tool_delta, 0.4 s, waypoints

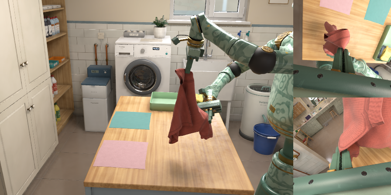R 298 557 1154, -22 30 -93, -90 30 31, 2. L 184 314 1158, -13 96 24, 8 -23 97, 3. Base. Camera 778, 0 36 93, 100 -1 0

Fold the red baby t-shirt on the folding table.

R504473494492490522498 L516496514506503500499 B500500500
